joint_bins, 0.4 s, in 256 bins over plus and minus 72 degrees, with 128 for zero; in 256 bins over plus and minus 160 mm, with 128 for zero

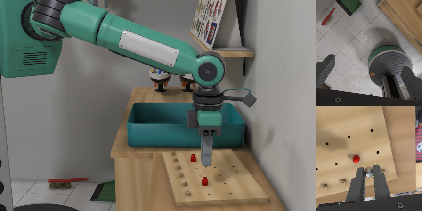R joints 71 108 -96 66 -75 71 -11, 206 -901 92, 0 0 -100, -56 -83 0, 15. L joints 143 53 -125 93 120 -98 33, 551 370 437, 0 0 -100, 0 -100 0, 110. Torso joints 606. Base. Camera -349 -1546 431, 53 81 -24, 84 -55 0

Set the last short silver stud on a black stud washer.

127 142 139 170 117 132 115 0 128 128 128 128 128 128 128 255 129 128 128 128
